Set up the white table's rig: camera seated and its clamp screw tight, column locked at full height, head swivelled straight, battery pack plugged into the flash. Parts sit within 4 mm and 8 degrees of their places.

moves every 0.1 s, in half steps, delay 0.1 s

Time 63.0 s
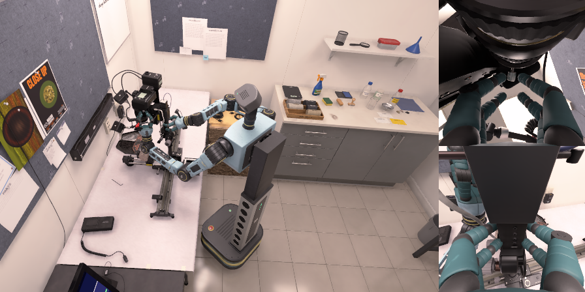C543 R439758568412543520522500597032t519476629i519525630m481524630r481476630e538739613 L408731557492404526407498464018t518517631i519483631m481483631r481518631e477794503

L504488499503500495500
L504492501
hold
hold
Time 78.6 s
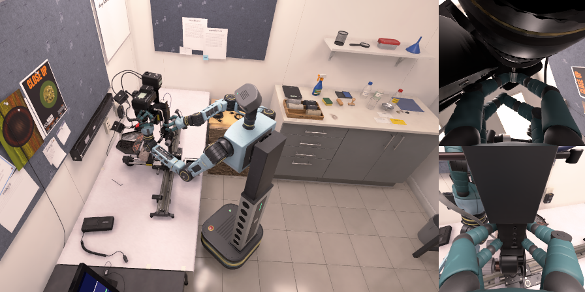C543 R439758568412543520523500597033t518476630i519524630m481524630r481476630e538739613 L409729557489403524407501464007t518512631i519490630m481486630r481493621e479794504

L499498498491500516500m500540470r500483486
L498498499484502527500t500470481i500538470m500539471r500483486
L498498499481502532500
L499498498477502537500
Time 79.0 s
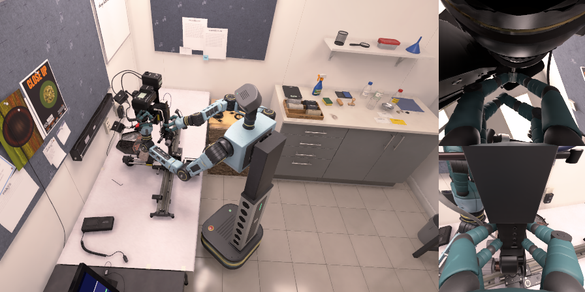C543 R439758568412543520523500597033t518476630i519524630m481524630r481476630e538739613 L408729557501405530408488464007t518512630i519489630m481487629r481495622e473791501

Rt501532486i499450461m499450463r499550460 L499496498476500541500
L499496498476500543500
L499496498475500545500i500540469m500537472r500480484
L501496498476500543500
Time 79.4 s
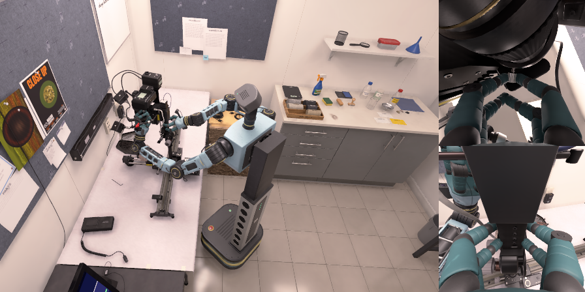C543 R439758568412543520522500597032t519476630i519525630m481524630r481476630e538739613 L408729557523412542414461468007t518511630i519489630m481489629r481496622e464782499

L501496498476500543500i500541468m500538471
L501496498477500539500
L501496498478500535500
L501496498484500527500
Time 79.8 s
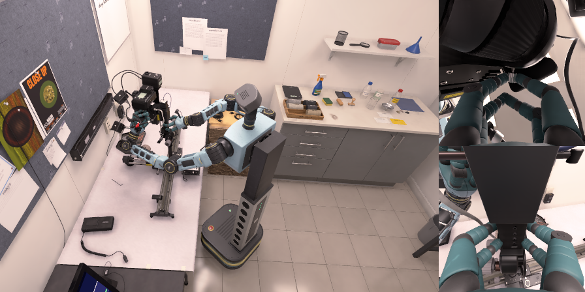C543 R439758568412543520522500597032t519476630i519525630m481524630r481476630e538739613 L408729557542426553425439474007t518511630i519488631m481489629r481496622e456772498

hold
L502498499496500507500t500472483i500542466m500537471
hold
hold
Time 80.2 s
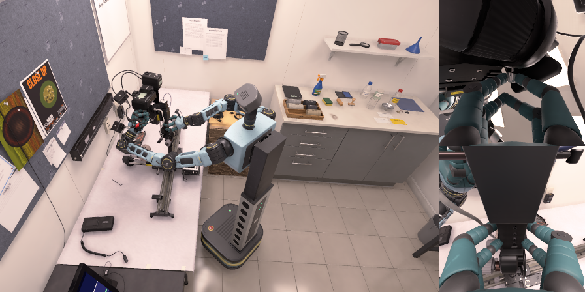C543 R439758568412543520522500597032t519476630i519525630m481524630r481476630e538739613 L408729557547432556430433477007t518510629i519488631m481489629r481496622e454768499

Lt500480489i500533478m500529481r500485488
Lt500494497i500511495m500509496r500495497
L502500501501500498500t500501500i500499500m500499500r500501500
L502504499505500489500t500503500i500498500m500499500r500502501
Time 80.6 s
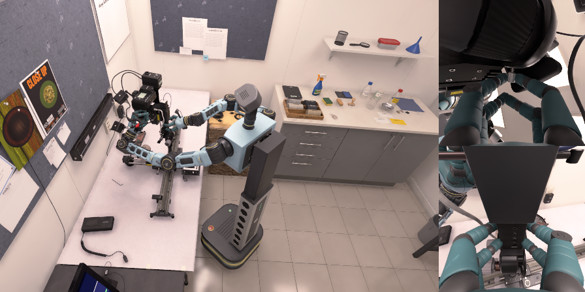C543 R439758568412543520522500597032t519476630i519525630m481524630r481476630e538739613 L408729557547432556430433477009t518511629i519486631m481487630r481496622e454768499

L501508498512500478500
L502508499517500469500
L504506499520500464500r500501500
L506504500523500461500
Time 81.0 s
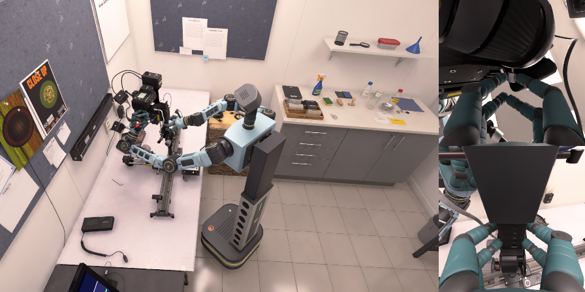C543 R439758568412543520522500597032t519476630i519525630m481524630r481476630e538739613 L408730557536421550421446472013t518514629i519485631m481486630r481498623e458775498

L508504500524500457500
L508504502525500455500
L508502502525500455500
L508500502524500457500
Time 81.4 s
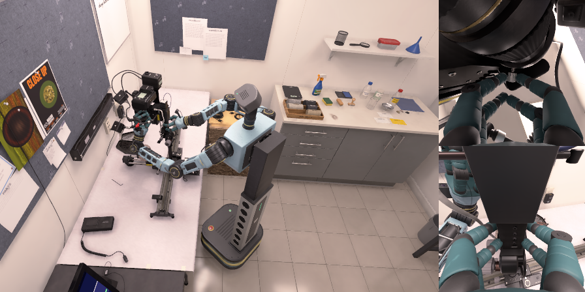C543 R439758568412543520522500597032t519476630i519525630m481524630r481476630e538739613 L408730557515409538410471466013t518514629i519485631m481486630r481498622e467786499

L508498502524500459500
L508496502521500462500t500499500
L508494502519500468500
L506494500512500478500
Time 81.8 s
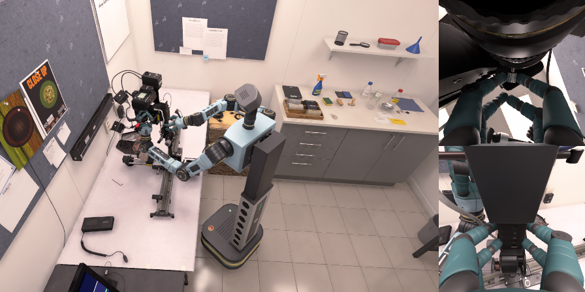C543 R439758568412543520522500597032t519476630i519525630m481524630r481476630e538739613 L408730557493404527407496464013t518514629i519485631m481486630r481498622e477793503

L504496499
hold
Lt500503502i500505500m500503501r500512509
Lm500502501
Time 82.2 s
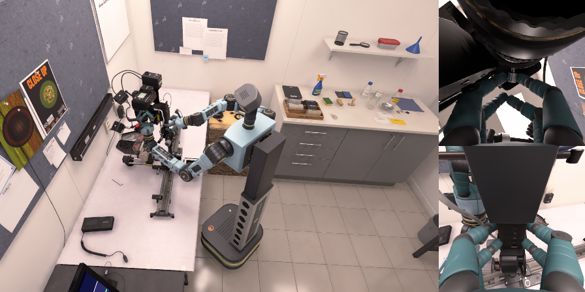C543 R439758568412543520522500597032t519476630i519525630m481524630r481476630e538739613 L408730557489404524407502464013t518515630i519486631m481486630r481500624e479795503

Lt500503501i500504500m500503501
Lt501500500i500501500m500501501
Lt500484493i500524487m500522489r500480489
Lt500471483i500541469m500539472r500462470
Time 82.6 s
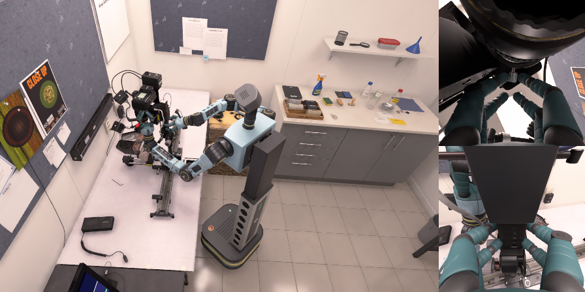C543 R439758568412543520522500597033t519476630i519525630m481524630r481476630e538739613 L409730557489404524407502464010t519515630i519489631m481487631r481507630e479795503

Lt500466477i500546457m500546459r500458459
Lt500468479i500543460m500542463r500467467
Li500544460r500469470
Lt500468479i500545457m500543460r500470471
L501494498499500502500i500545456m500544459r500469470
L499494498495500511500
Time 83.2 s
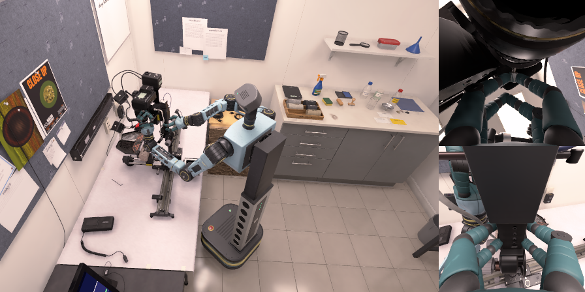C543 R439758568412543520522500597033t519476630i519525630m481524630r481476630e538739613 L409730557489403524407501464006t519513629i519491630m481490629r481496624e479794504

L499492498488502522500
L499492498481502530500
L499492498480500536500
L499492498476500541500t500468479i500546454m500544458r500468468
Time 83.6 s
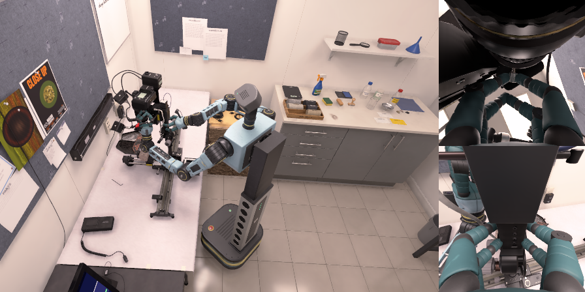C543 R439758568412543520522500597032t519476630i519525630m481524630r481476630e538739613 L408730557501405530407488465006t519512628i519490631m481490629r481496624e472790501

L499492498476500543500
L499492498475500545500
L501492498475500545500t500469480i500547452m500545457
L501492498475500545500
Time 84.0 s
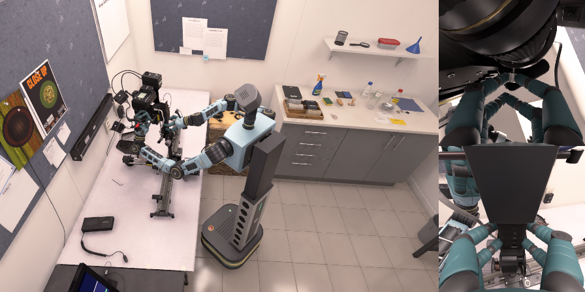C543 R439758568412543520522500597032t519476630i519525630m481524630r481476630e538739613 L408730557523413543413462468005t519510627i519489631m481490629r481496624e463781498

L502490499478500542500t500471482i500548449
L506486500479500538500
L506484500483502533500i500544458m500543460r500469470
L508484500489502524500
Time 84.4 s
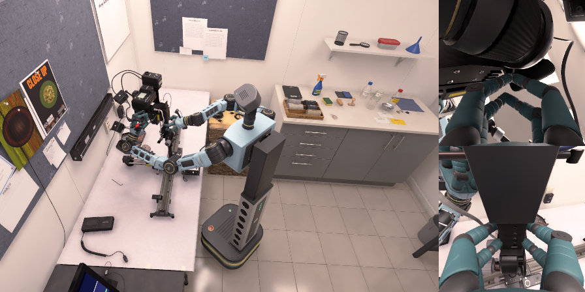C543 R439758568412543520522500597032t519476630i519525630m481524630r481476630e538739614 L407731557541427554425439474000t519508627i519494629m481490630r481496624e456771498

L510484501t500476485i500540465m500542464r500471474
Lt500479488i500537470m500539470r500475479
Lt500482491i500534475m500535475r500478484
Lt500486493i500529480m500531480r500482488
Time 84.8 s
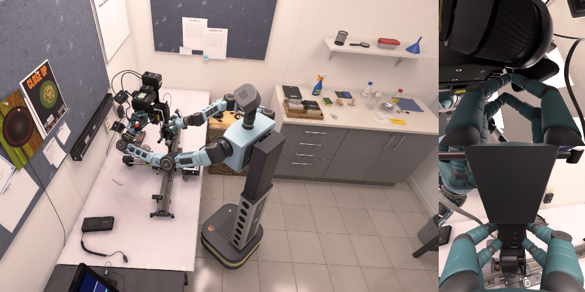C543 R439758568412543520522500597032t519476630i519525630m481524630r481476630e538739614 L407731557547432557430432477000t519507627i519493629m481489630r481497624e454768498

Lt500489495i500525484m500526484r500486491
L512488501t500491497i500522488m500524487r500489494
L508492500504500499500t500498500i500510495m500512494r500501500
L508494500506500491500t500507504i500495501m500499500r500515506
L508494500510500484500t500510504i500491502m500494501r500519506
L510496501515502475500t500511504i500490502m500494501
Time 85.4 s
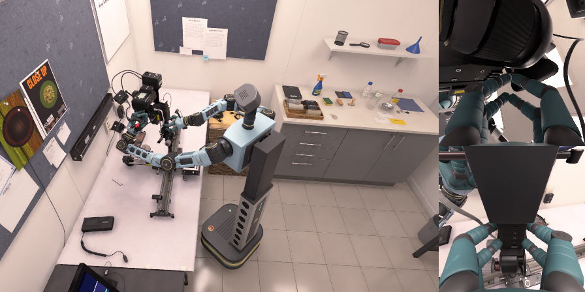C543 R439758568412543520522500597032t519476630i519525630m481524630r481476630e538739614 L407730557544429555427436476006t519512630i519490629m481489630r481508629e455769498

L512496503519502470500t500508502i500490503
L510500503519500468500t500502500i500494501r500504501
L508498502519500468500i500499500
L506496500515500475500
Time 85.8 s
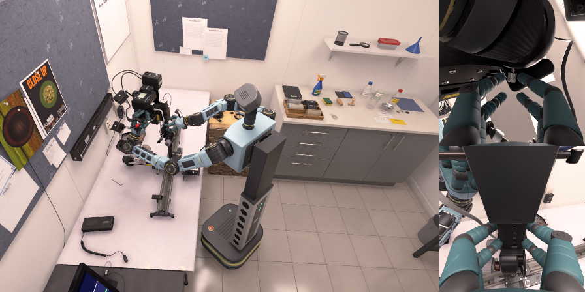C543 R439758568412543520522500597032t519476630i519525630m481524630r481476630e538739613 L408730557531418547418452470020t519516631i519481631m481484631r481516631e460778498

L506496502511500482500i500502499
Li500502500
L504496499
L504496499
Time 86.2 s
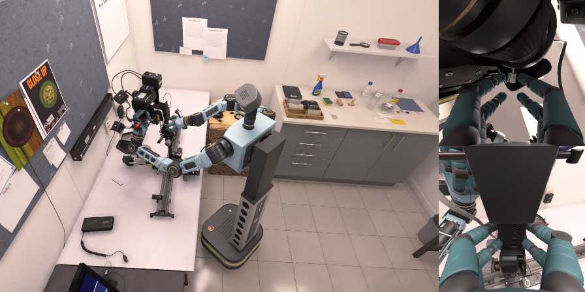C543 R439758568412543520522500597032t519476630i519525630m481524630r481476630e538739613 L408729557525413543414460468017t519516631i519483631m481484631r481517631e463782499

Li500501500m500501500r500499500
Lt500497501i500505500m500505500r500496500
hold
Lt500496500i500505500m500505500r500496500
Lt500497499i500507498m500506498r500494498
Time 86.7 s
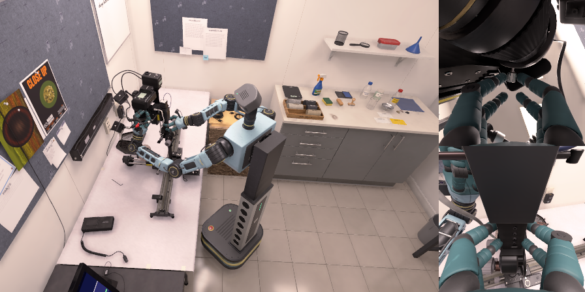C543 R439758568412543520522500597032t519476630i519525630m481524630r481476630e538739613 L408729557524413543414460468012t519514631i519485631m481487631r481514631e463782498

Lt500485492i500525487m500523488r500477488
Lt500476486i500537475m500533476r500466477
Lt500483491i500528484m500521487r500479487
Lt500489495i500519490m500512493r500489494
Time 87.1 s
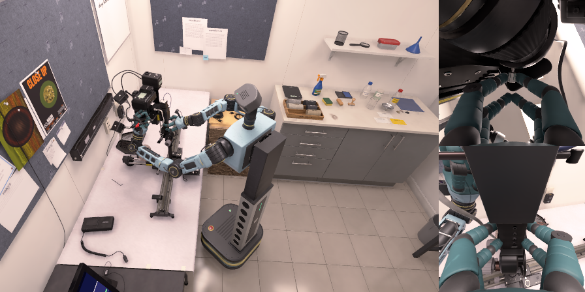C543 R439758568412543520522500597032t519476630i519525630m481524630r481476630e538739613 L408729557525413543414460468008t519512630i519488631m481495628r481505628e463782499

L502498499497500505500t500486493i500524487m500517490r500485491
L502498499492500512500t500482491i500529482m500521486r500480487
L501498498488500522500i500530482m500522486r500479487
L502496499484500529500i500530481m500522485r500478486
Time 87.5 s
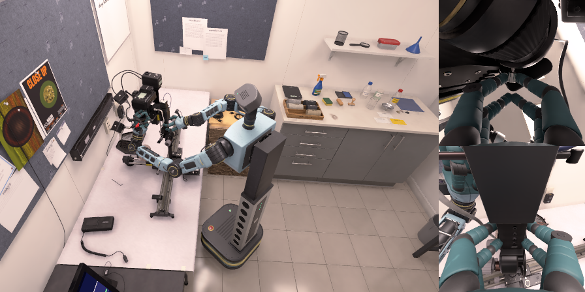C543 R439758568412543520522500597032t519476630i519525630m481524630r481476630e538739613 L408729557528415545416456469008t519511630i519488631m481495628r481505628e461779498

L501496498481500530500t500481490i500531480m500522485
L502496499482500528500t499481490i500534478m500524484r500476484
L502498501486500521500t499479488i500538473m500527480r500472480
L504498501t499477486i500542467m500530476r500468476
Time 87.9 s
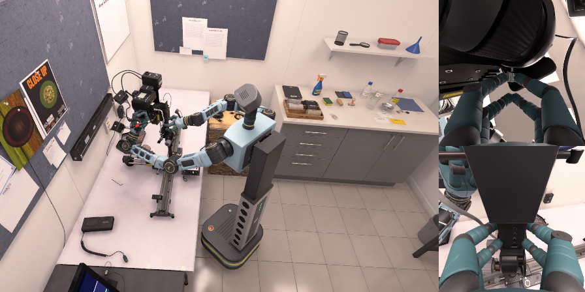C543 R439758568412543520522500597032t519476630i519525630m481524630r481476630e538739613 L408729557541425552424440474008t519510629i519486632m481496627r481506627e456771499

L504498501494498507500t500476485i500543465m500531474r500467474
hold
Li500544464m500531474
L506500502i500544463m500531473r500466473
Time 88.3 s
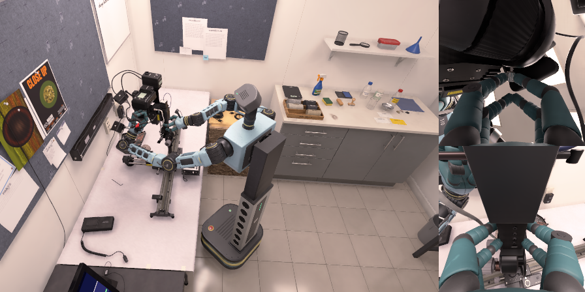C543 R439758568412543520522500597032t519476630i519525630m481524630r481476630e538739613 L408729557544428553426437475007t519509628i519486632m481497627r481506627e455770499

hold
Li500545462m500532473r500465472
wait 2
Lt499477487i500543465m500530475r500466474
L504500501498498501500t499483491i500535477m500523483r500474483
L502504501t500494497i500513494m500509495r500490495
L500508500t500501500i500499500m500499500r500501500
L495518497502498494500t500502500i500497500m500497500r500503500
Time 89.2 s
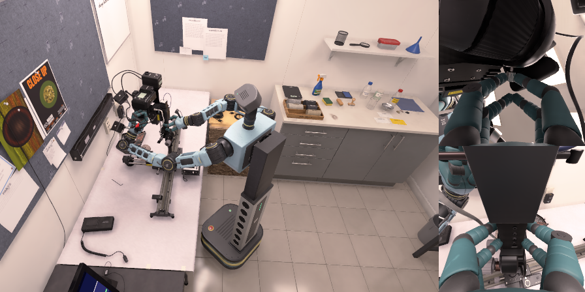C543 R439758568412543520522500597032t519476630i519525630m481524630r481476630e538739613 L408729557544428553427436475010t519511629i519486632m481496627r481508628e455769499

L490530491503498488500t500500499i500499500m500500499r500501500
L488544482504496478500t500501500i500497500m500499500r500502500
L491554473504494470500t500503501i500497500m500494502r500504501
L498564462497490464500t500504502m500491503r500506502
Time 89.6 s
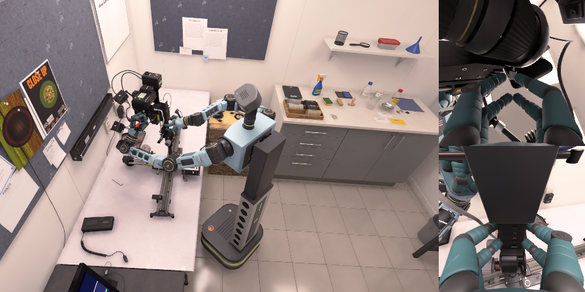C543 R439758568412543520522500597032t519476630i519525630m481524630r481476630e538739613 L405736554536423553421445473014t519513629i519483632m481493628r481510628e457774497

L504570454492486461500t500504502m500490503r500506503
L511576445486482461500t500503501i500500499r500505502
L516580440484482460500t500502501m500495502
L521582439481482462500m500497501r500502501
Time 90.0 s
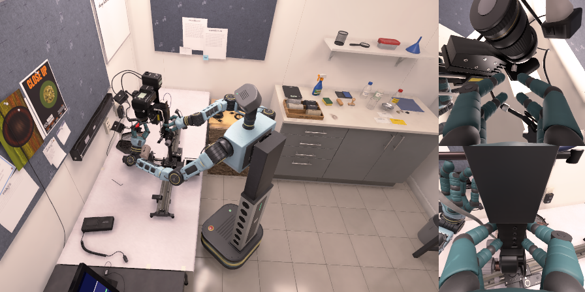C543 R439758568412543520522500597032t519476630i519525630m481524630r481476630e538739613 L405748546513421560413462468019t519517631i519482631m481484631r481516630e469789483

L524584440481482462500
L533580447479480463500
L544576454478480465500
L556568461478478467500
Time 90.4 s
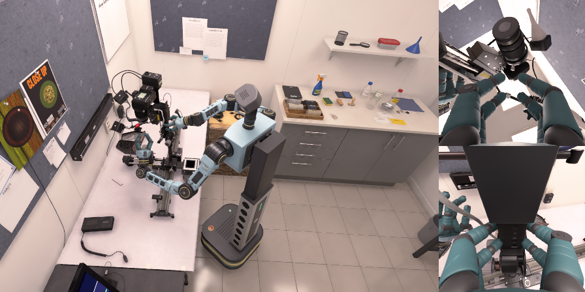C543 R439758568412543520522500597032t519476630i519525630m481524630r481476630e538739613 L410762537489429570411477462019t519517631i519482631m481482631r481517631e485796467

L565564468477478469500
L572562470477478469500
L577562469477478471500
L580564464477478471500
